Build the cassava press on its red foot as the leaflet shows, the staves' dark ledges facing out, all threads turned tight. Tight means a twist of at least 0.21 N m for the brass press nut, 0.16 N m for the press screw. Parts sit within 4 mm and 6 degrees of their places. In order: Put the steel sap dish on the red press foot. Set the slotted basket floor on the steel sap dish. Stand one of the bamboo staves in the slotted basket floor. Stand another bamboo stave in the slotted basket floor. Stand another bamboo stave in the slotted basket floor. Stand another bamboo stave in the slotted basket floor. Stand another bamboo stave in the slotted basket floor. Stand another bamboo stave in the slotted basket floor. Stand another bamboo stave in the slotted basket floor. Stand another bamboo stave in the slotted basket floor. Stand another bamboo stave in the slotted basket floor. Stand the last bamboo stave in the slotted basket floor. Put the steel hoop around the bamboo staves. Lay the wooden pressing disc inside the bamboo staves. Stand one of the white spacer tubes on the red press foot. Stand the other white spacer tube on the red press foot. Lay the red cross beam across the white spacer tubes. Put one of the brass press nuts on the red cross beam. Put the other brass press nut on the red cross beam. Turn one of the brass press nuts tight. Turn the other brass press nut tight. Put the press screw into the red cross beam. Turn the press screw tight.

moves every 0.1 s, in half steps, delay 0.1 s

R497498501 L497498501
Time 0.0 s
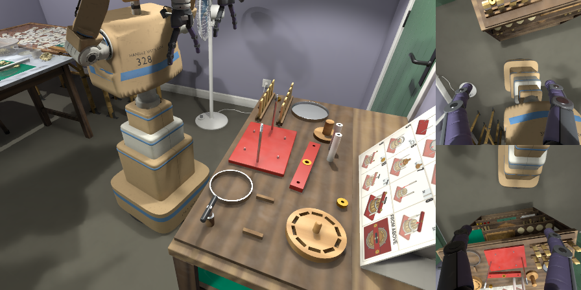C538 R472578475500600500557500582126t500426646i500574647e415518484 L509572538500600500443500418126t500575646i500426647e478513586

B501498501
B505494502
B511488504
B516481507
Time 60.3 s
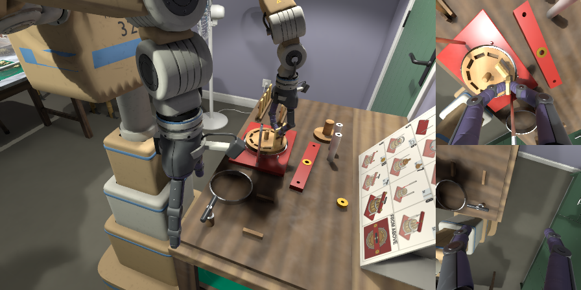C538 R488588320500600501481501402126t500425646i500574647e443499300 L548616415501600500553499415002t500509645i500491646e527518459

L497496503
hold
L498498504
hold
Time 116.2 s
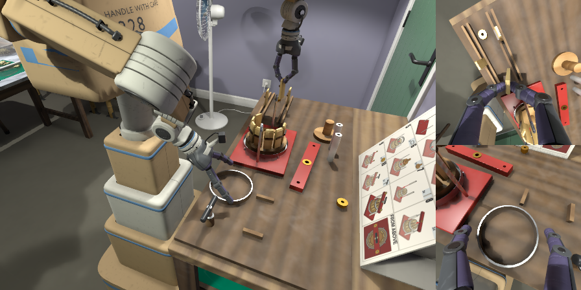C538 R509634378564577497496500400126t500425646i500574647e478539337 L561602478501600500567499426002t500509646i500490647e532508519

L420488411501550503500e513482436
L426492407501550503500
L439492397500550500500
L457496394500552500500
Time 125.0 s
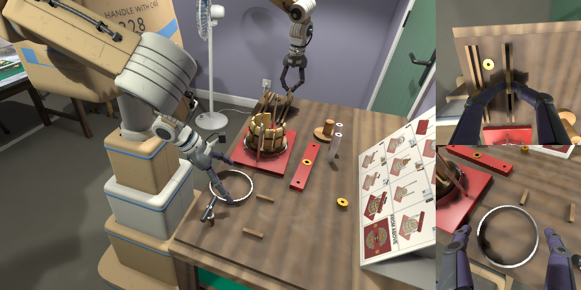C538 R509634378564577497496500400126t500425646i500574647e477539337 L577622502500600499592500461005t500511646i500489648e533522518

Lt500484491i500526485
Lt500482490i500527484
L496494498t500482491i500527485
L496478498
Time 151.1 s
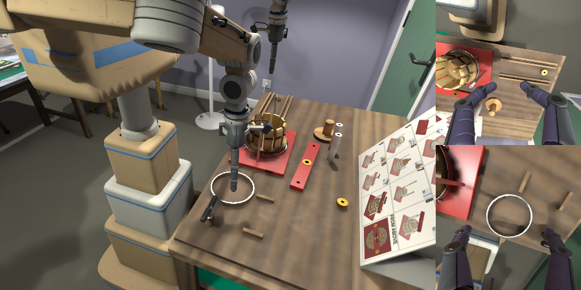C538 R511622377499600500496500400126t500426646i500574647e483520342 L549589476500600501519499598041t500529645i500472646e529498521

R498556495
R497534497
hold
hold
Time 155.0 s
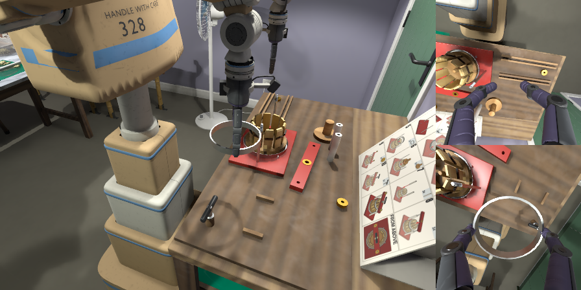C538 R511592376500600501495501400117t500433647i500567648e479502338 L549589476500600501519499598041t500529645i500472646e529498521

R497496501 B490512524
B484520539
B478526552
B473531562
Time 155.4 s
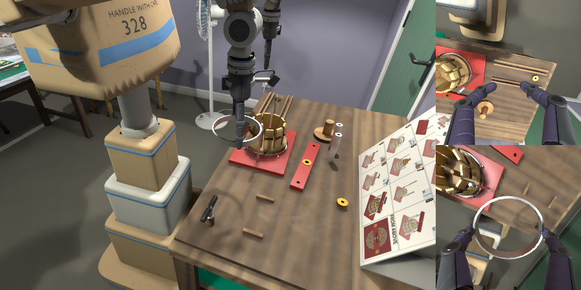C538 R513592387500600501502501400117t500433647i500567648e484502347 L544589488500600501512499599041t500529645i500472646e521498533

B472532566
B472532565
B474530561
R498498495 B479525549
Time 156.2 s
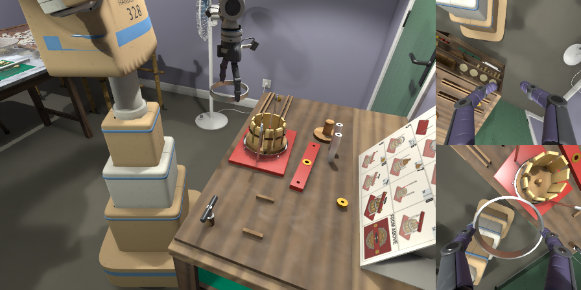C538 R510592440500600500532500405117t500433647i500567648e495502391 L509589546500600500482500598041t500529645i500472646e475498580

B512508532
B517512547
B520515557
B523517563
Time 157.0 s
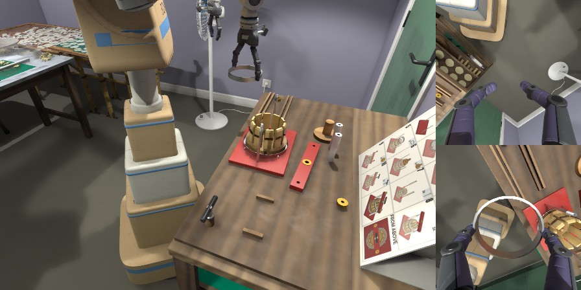C538 R527593480499600500558500418117t500433647i500567648e524502429 L495589581500600500455500589041t500529645i500472646e451498604

B509507526
B504503511
hold
hold
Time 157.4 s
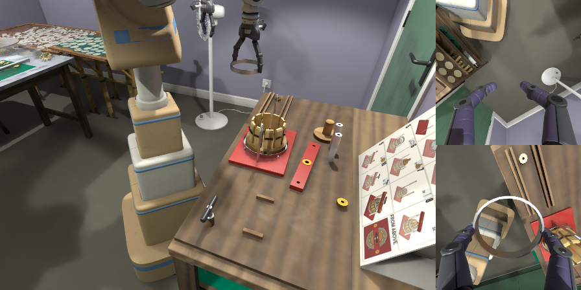C538 R528592493499600500565500424117t500433647i500567648e532502442 L488589591500600500447500585041t500529645i500472646e443498610

hold
hold
hold
hold
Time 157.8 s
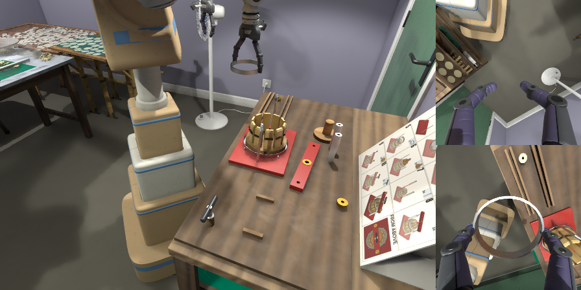C538 R528592492499600500565501424117t500433647i500567648e531502443 L488589591500600501447499585041t500529645i500472646e443498610

hold
R497500475e504494484
R497504449e509484463
R497508417500502500500
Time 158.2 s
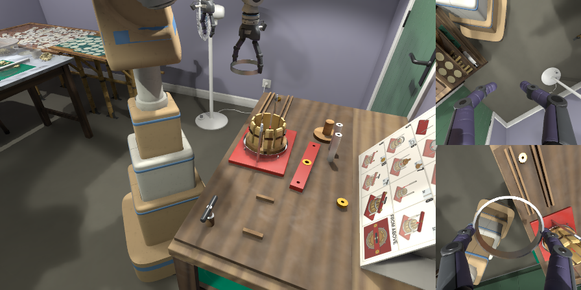C538 R528593491499600500565500424117t500433647i500567648e532502441 L488589591500600501447499585041t500529645i500472646e443498610

R499510392
R498514378500502500500
R498516374499502502500
R502516375499504502500
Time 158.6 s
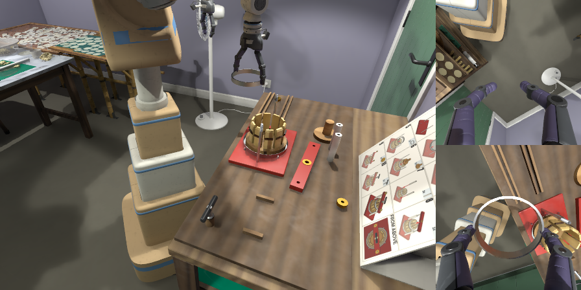C538 R529596469500600501564500423117t500433647i500567648e536501422 L488589590500600501447500585041t500529645i500472646e443498610

R506514379
R515514381
R528516384498502499500
R549522401498504499500
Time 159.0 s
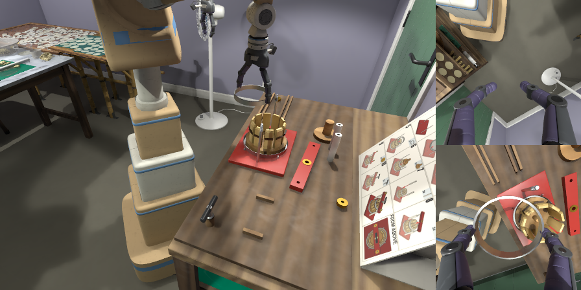C538 R531600443499600501563501422117t500433647i500567648e534505395 L488589590500600501447499585041t500529645i500472646e443499610

R564530423
R544534457
R515534485498502499500
R502518501
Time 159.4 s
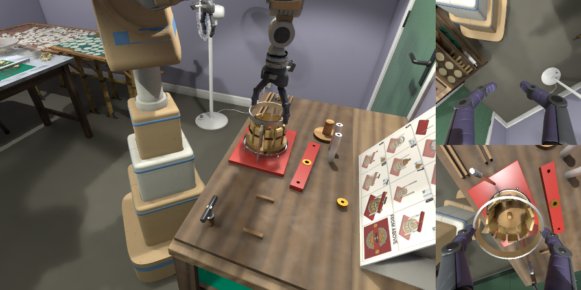C538 R542607426499600501561501421117t500433647i500567648e529510381 L488589590500600501447499585041t500529645i500472646e443499610

R498502504
R497496501
hold
hold
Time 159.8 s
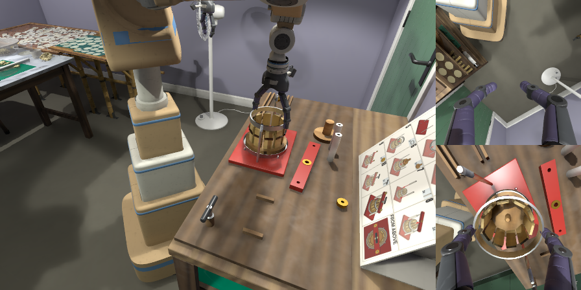C538 R542609426499600500561501420117t500433647i500567648e529512382 L488589590500600501447499585041t500529645i500472646e443499610

hold
R497496501
R498496504
hold
hold
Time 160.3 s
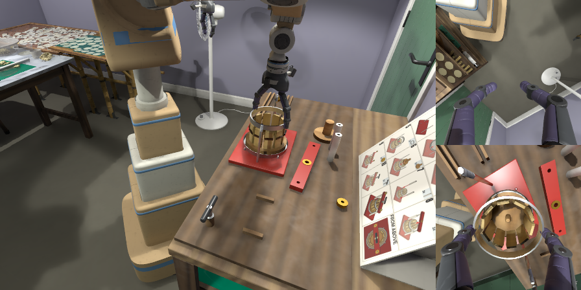C538 R542609426499600500561500420117t500433647i500567648e529512382 L488589590500600501447499585041t500529645i500472646e443499610

hold
R496496500
R495496502
R495498502
R497502501
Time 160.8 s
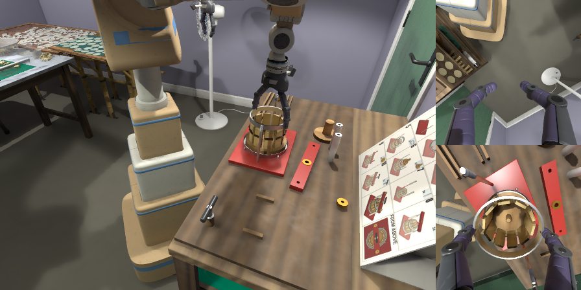C538 R542609427499600500561500420117t500433647i500567648e530512382 L488589590500600501447499585041t500529645i500472646e443499610

R498506499
R498508499
R497508501
R496508500
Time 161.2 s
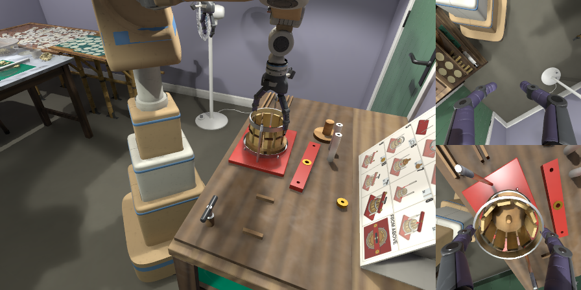C538 R542612427499600500561500421117t500433647i500567648e530513383 L488589590500600501447499585041t500529645i500472646e443499610

R496506498
R498506499
R498506499
R498508499
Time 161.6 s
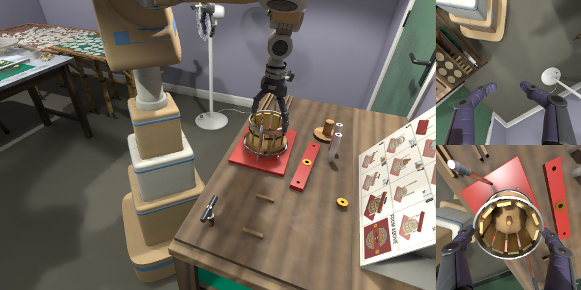C538 R542614427499600500561500421117t500433647i500567648e530514383 L488589590500600501447499585041t500529645i500472646e443499610

R498508499
R498506499
R498506499
R496508500
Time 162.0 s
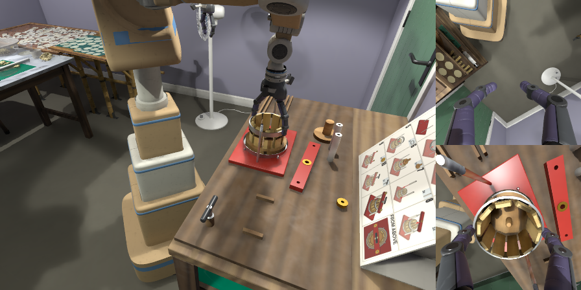C538 R542616427499600500561500420117t500433647i500567648e531515384 L488589590500600501447499585041t500529645i500472646e443499610

R496506500
R498500499
hold
hold
R498500499t500518502i500474503
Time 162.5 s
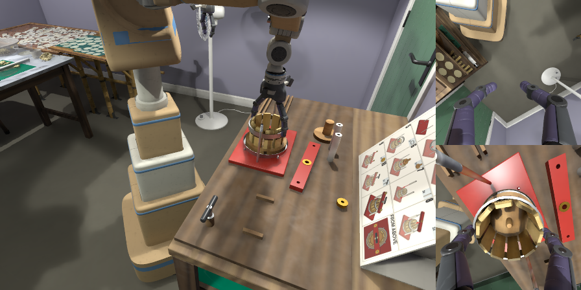C538 R542618427499600500561501420117t500433647i500566648e531516384 L488589590500600501447499585041t500529645i500472646e443499610

Rt500507501i500490502
Rt500499500i500501500
Rt500497501i500503501
Rt500496501i500502501
hold
Rt500499500
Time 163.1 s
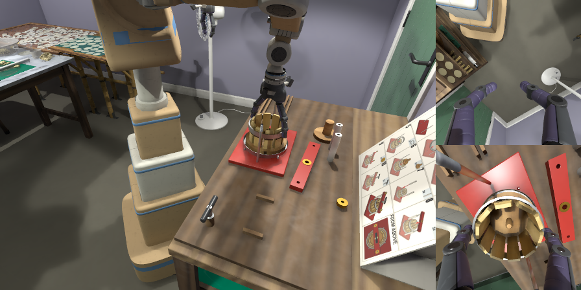C538 R542618427499600500561500420125t500429647i500570648e531517384 L488589590500600501447499585041t500529645i500472646e443499610

Rt500498500i500501500
R498494499t500501499i500500498
R498480499t500502501i500497501
R498462499t500502499i500500499
R498440499503500499500t500503499i500498499
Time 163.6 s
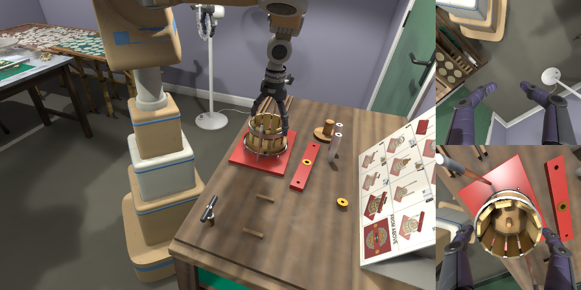C538 R542615427499600500561500421124t500429647i500569648e531516384 L488589590500600501447499585041t500529645i500472646e443499610

R497422501503500497500i500499498
R496410498502500496500t500503499i500498499
R496410498502500496500t500504499i500497499
R498408499504500495500t500504500i500495500
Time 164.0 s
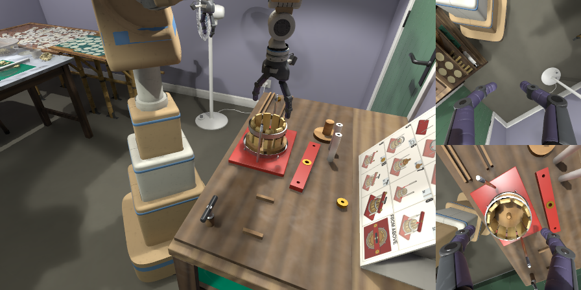C538 R542598426502600502561501421118t500432646i500567647e527508379 L488589590500600501447499585041t500529645i500472646e443499610

R498408499504500495500t500504500e477446486
R502414501502500496500t500503500i500495500e480438496
R509418504502500496500t500503500i500495500e481444499
R523434507503500497500t500502500i500495500e490460509
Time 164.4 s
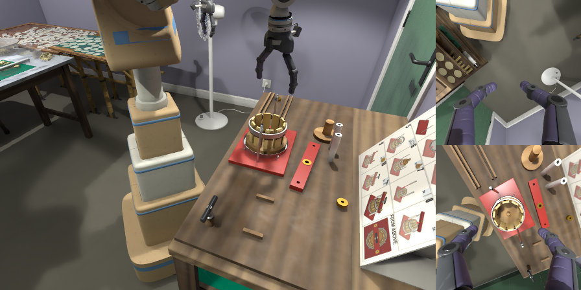C538 R543579427507600506561501421108t500437646i500561647e522498374 L488589590500600501447499585041t500529645i500472646e443498610

R540448512504500495500t500507500i500495500
R560464516502500494500t500503500i500495500
R573476522502500494500t500507500i500495500
R579484524505500493500t500502500i500495500
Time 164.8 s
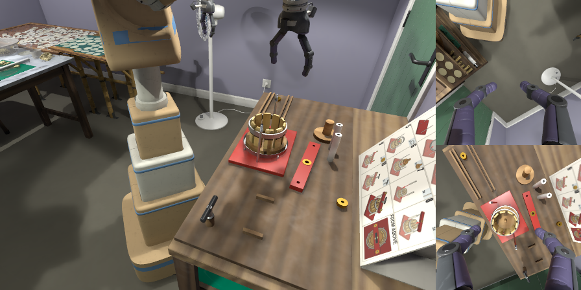C538 R554570430510599508561501421097t500442646i500556647e521491377 L488589590500600501447499585041t500529645i500472646e443498610

R579488524505500493500t500506500i500495500
R581488523503500493500t500507500i500495500
R581488523503500493500i500495500
R583488523506500492500t500503500i500495500
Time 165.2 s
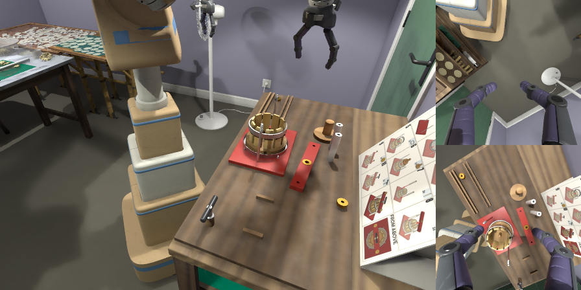C538 R572567435513599511561501421084t500449646i500550647e526490387 L488589590500600501447499585041t500529645i500472646e443498610

R581488523504500491500t500505500i500495500
R580490522503500493500t500501500i500495500
R575494522503500493500t500506500i500495500
R563510520503500493500t500502500i500495500
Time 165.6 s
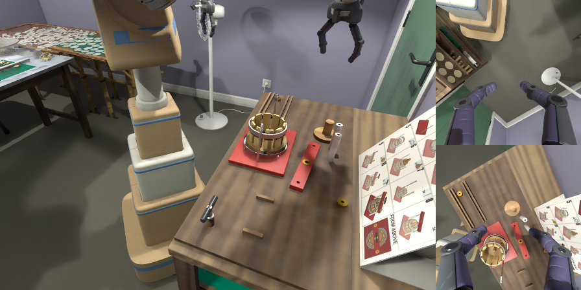C538 R590565441517598514561501421075t500453646i500545646e531490401 L488589590500600501447499585041t500529645i500472646e443498610

R549528513502500494500t500507500i500495500
R529552508t500504500i500495500
R512570503502500496500t500504500i500495500
R503582499t500505500i500495500
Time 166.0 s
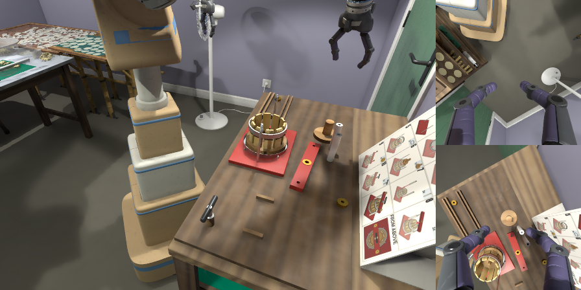C538 R600574444519597516561501421063t500459646i500539646e535496412 L488589590500600501447499585041t500529645i500472646e443498610

R499584497i500495500
R496586498t500505500i500495500
R496586498t500505500i500495500
R496586498t500505500i500496500
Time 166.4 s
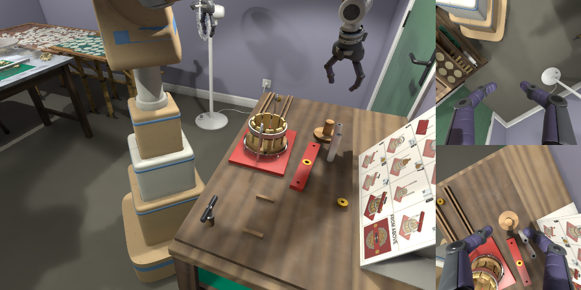C538 R601593444519597516561501421053t500464646i500534647e537507411 L488589590500600501447499585041t500529645i500472646e443498610

R496588498t500502500
R496584498t500508498i500488497
R494582498t500504499i500495499
R494566498t500501500i500501500
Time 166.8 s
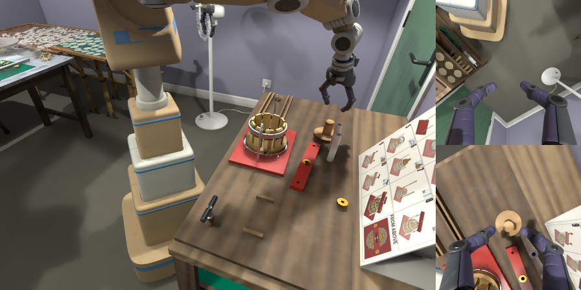C538 R601612444519597516561501421039t500471645i500527645e538519414 L488589590500600501447499585041t500529645i500472646e443498610

R496544500
R496520500
hold
hold
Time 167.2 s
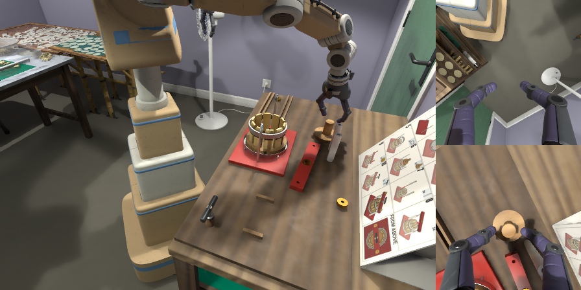C538 R601621444519597516561501421043t500470646i500529646e537528417 L488589590500600501447499585041t500529645i500472646e443498610

hold
hold
R494496498
R493496497
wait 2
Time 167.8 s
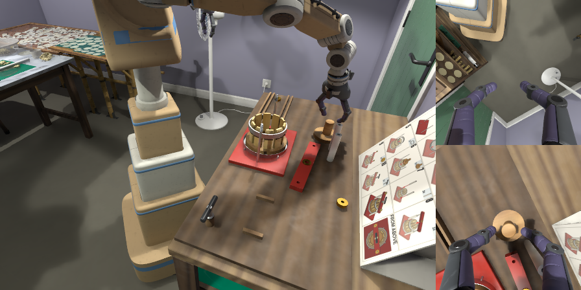C538 R601621444520597516561501421044t500470646i500530646e537528417 L488589590500600501447499585041t500529645i500472646e443498610

hold
R495508496498500499500
R496520494
R495520496
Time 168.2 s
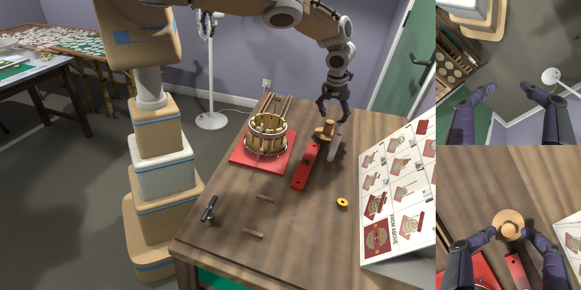C538 R600623443520597516561500421044t500470646i500530646e537528417 L488589590500600501447499585041t500529645i500472646e443498610

R494514498t500505500i500495500
R494506498t500512500i500489500
Ri500489500
Rt500502500i500497500
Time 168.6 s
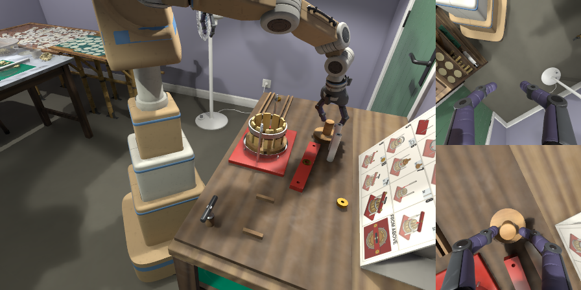C538 R600626443520597515561500421031t500477646i500524646e537532419 L488589590500600501447499585041t500529645i500472646e443498610

Rt500509496i500485495
Rt500519492i500472488
R496494498t500526488i500463481
R496478498i500465482
R492458499t500525488i500464481
R483428495500498500500
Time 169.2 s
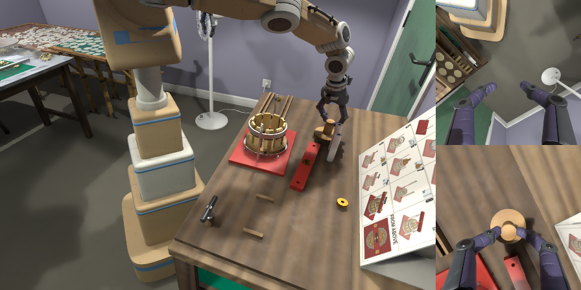C538 R601624443520597515561500421023t500481645i500520646e537530418 L488589590500600501447499585041t500529645i500472646e443498610

R473400491500494500500
R450396486500492500500
R427412478500492500500
R412434472499492502500
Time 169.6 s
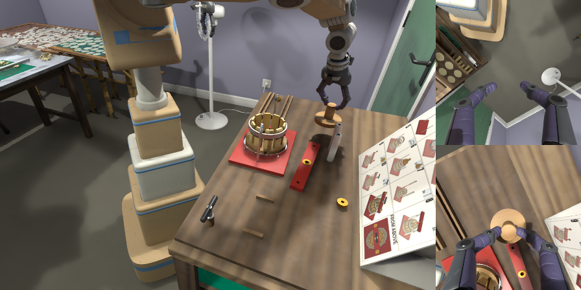C538 R595606442521596516564499423022t500481645i500520646e537514403 L488589590500600501447499585041t500529645i500472646e443498610

R400450470498492504500
R390464468499492502500
R388476467499492502500e460482429
R388482467500492504500e459494436
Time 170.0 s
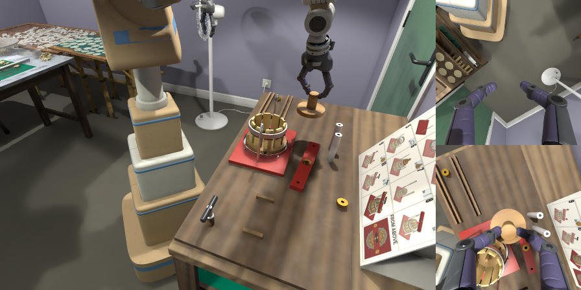C538 R574595435521596517568498427022t500481645i500520646e529506383 L488589590500600501447499585041t500529645i500472646e443498610

R386484468500494504500
R386492468498494504500
R396504470499492502500
R435516480499494502500
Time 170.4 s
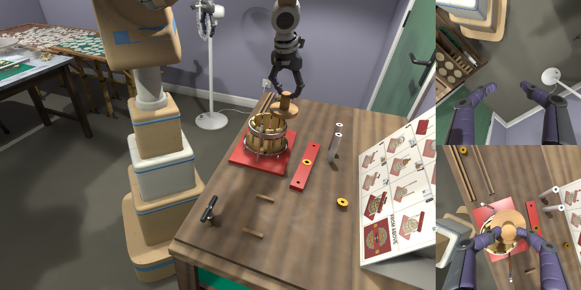C538 R550592428520596518572498431022t500481645i500520646e519506368 L488589590500600501447499585041t500529645i500472646e443498610

R471526490
R492520499
hold
hold
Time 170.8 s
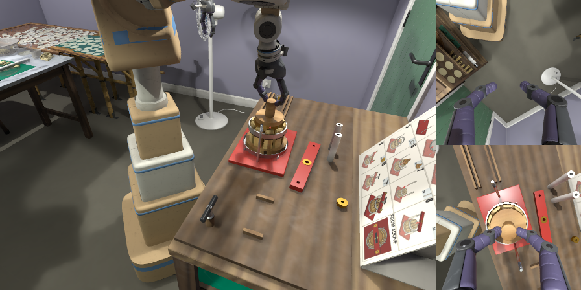C538 R542596426519597518574499432022t500481645i500520646e516510364 L488589590500600501447499585041t500529645i500472646e443498610

hold
R496494500499500502500
R497496503
R498504504499500502500
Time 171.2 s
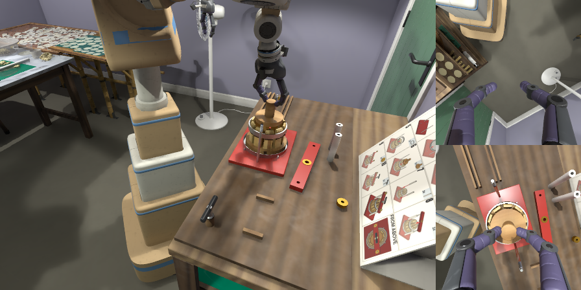C538 R541596426518597518574499432022t500481645i500520646e516509365 L488589590500600501447499585041t500529645i500472646e443498610

R497516501
R496530500
R497540501
R498542499e508528506
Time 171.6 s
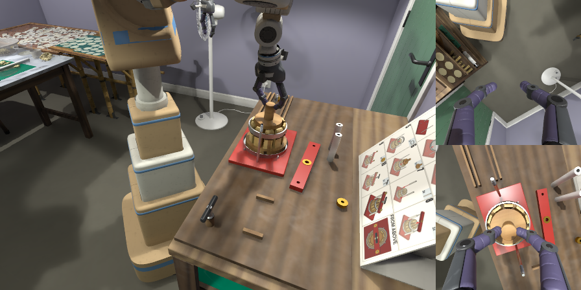C538 R541601426517597518574500432022t500481645i500520646e518511366 L488589590500600501447499585041t500529645i500472646e443498610

R496538498e506532502
R496532498
R497526501
R497524501
